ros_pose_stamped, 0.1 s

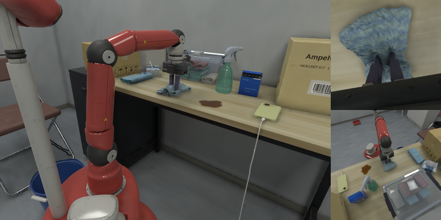R 273 -327 774, 0 0 -100, -67 -74 0, 15. Camera -624 -144 1062, 90 -14 -41, -15 -99 2
pose: {position: {x: 0.2734, y: -0.3265, z: 0.7736}, orientation: {x: 0.933, y: -0.360, z: 0.002, w: 0.001}}
gripper: {position: 0.0151}

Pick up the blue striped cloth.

pose: {position: {x: 0.2659, y: -0.3316, z: 0.7870}, orientation: {x: 0.931, y: -0.364, z: -0.003, w: 0.002}}
gripper: {position: 0.0071}
